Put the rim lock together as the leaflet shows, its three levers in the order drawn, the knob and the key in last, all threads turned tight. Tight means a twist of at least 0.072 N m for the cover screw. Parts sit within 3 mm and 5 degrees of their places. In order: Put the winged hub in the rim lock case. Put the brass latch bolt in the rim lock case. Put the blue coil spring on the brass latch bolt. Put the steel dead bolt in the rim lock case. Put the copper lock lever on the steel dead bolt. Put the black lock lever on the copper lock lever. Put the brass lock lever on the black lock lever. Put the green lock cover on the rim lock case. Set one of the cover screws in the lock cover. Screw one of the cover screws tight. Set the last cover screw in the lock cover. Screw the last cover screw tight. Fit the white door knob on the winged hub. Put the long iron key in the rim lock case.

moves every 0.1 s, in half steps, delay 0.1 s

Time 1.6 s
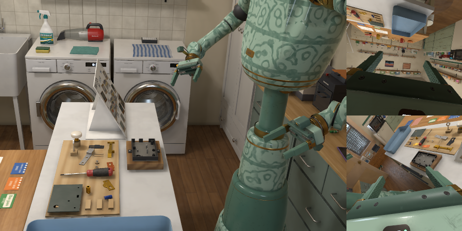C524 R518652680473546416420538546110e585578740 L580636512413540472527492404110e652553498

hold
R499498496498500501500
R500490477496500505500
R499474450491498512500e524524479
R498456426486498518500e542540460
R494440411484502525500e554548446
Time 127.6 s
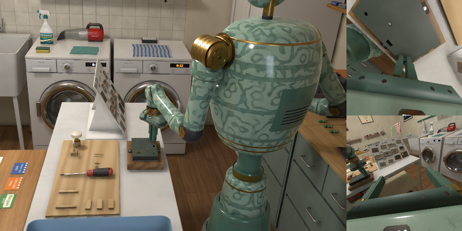C524 R588676710407515534535502594110e679649633 L487708649498600501434498575008e524664586

L500500500500600500500
L500500500500610500500e434488470
L500500500500612500500
L498500501500612500500
L498500501498612501500
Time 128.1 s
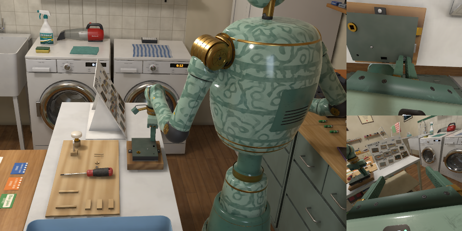C524 R588676709407515534535502594110e680649633 L487708649499600501525499597008e508661579

L498500501498612501500
L498500501500612500500
L498500501499610498500
L498500501500610500500
L498500501500610500500
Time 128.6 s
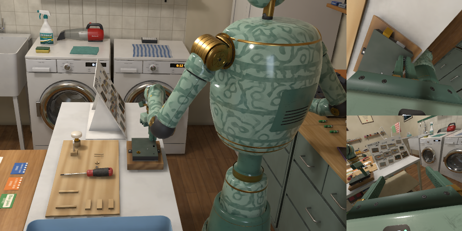C524 R588676709407515534535502594110e680649633 L487708648499600501598501520008e496655576

L500500503498612501500
L500500503498612501500
L500500503500612500500e477484500
L500500503500610500500
L500500503500610500500
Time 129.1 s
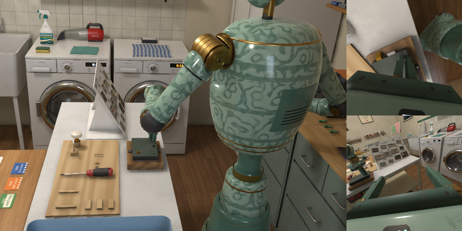C524 R588676709407515534535502594110e679649633 L487708648498600500575502434008e488650576

L501500502500612500500
L501500502500612500500
L501500502500610500500e484488502
L501500502499610498500
L500498500499612498500
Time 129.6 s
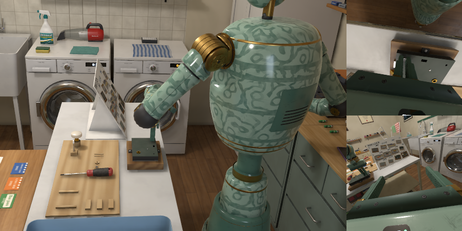C524 R588676709407515534535502594110e680649633 L487709649498600501484501401008e483646576

L500498500500612500500
L500500500500612500500e488490501
L500500500498612501500
L500500500498612501500
L500500500500584500500
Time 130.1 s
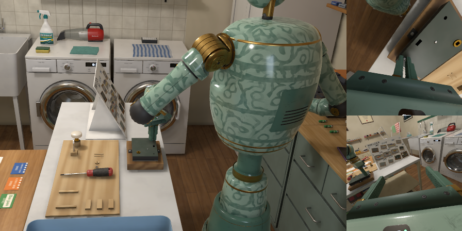C524 R588676710407515534535502594110e680649633 L487709649498600501405499470008e479643577

L499500498500538500500
L499500498500510500500
hold
hold
hold
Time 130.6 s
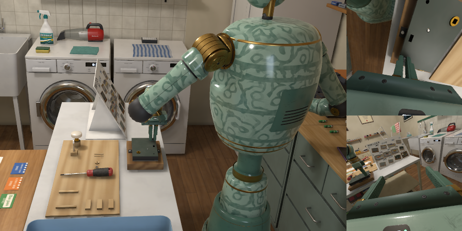C524 R588676710407515534535502594110e680649633 L487709649499600501402499479008e478642577

hold
hold
L499500498500498500510
L499500498500500500508
hold
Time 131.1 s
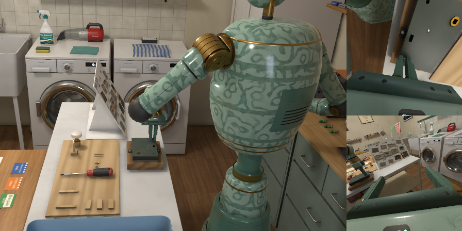C524 R588676710407515534535502594110e680649633 L487709649499600501402499479016e478642577

hold
hold
hold
hold
hold
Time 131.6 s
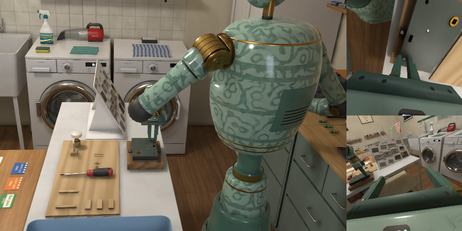C524 R588676710407515534535502594110e680649633 L487709649499600501402499479016e478642577

hold
hold
hold
hold
hold
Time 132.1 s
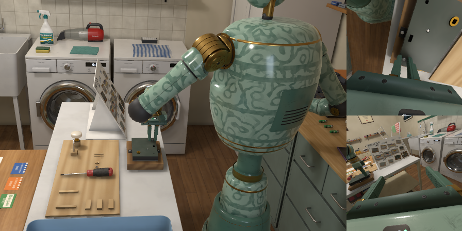C524 R588676710407515534535502594110e680649633 L487709649499600501402499479016e478642577

hold
hold
hold
hold
hold
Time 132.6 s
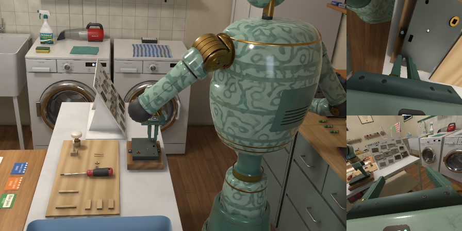C524 R588676710407515534535502594110e680649633 L487709649499600501402499479016e478642577

L500498500
hold
hold
hold
hold
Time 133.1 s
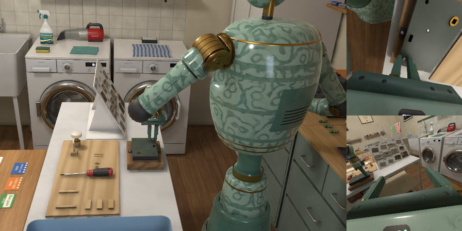C524 R588676710407515534535502594110e680649633 L487708649499600501402499479016e478642577

L494470495503490498500
L486444488509480493504
L477452480517470489500
L471476472524460489500
L466492468527454489500e500474414
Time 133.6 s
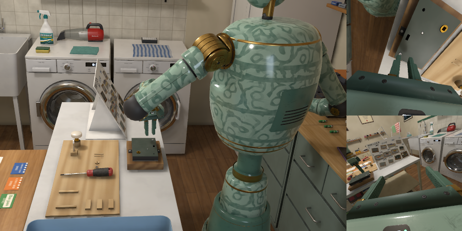C524 R588676710407515534535502594110e680649633 L482700645504599513409509460020e474636566

L464498470528452491500
L464500470528452496500
L463500468526450500500
L463498465521448504500
L462500464515448506500
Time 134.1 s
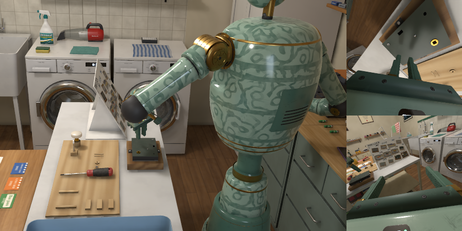C524 R588676709407515534535502594110e680649633 L473699637495593536435525428020e475628547

L460500465509446508500e520498464
L462500467503446510500
L463500468495446509500
L464500470491448507500
L466500468488450507500
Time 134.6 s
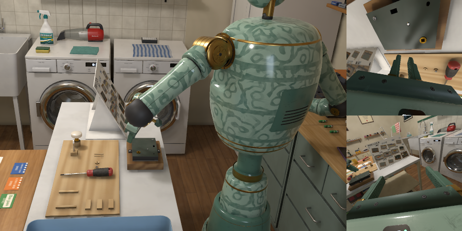C524 R588676709407515534535502594110e680649633 L463699628472591530475523406020e480630542

L466502468486450508500
L466500468487450510500
L466500468487448510500
L464500470488448504500e519538528
L464500470489448499500
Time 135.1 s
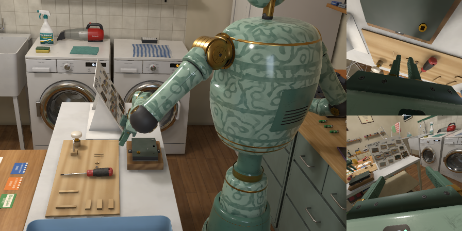C524 R588676709407515534535502594110e680649633 L453699620459591504519513403020e484638547

L464500467491446492500
L462500467495446486500
L462500467502446483500
L463500468507448480500
L463500468511450479500
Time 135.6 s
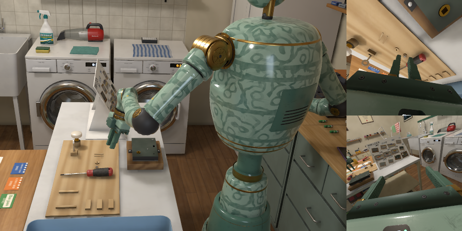C524 R588676710407515534535502594110e680649633 L443700611474596486564506423020e484640552

L466506468516452478500
L467518470520452480500e502500496
L468532472521454481500e507508500
L473544475519462485500e511512504
L480546480515472491500
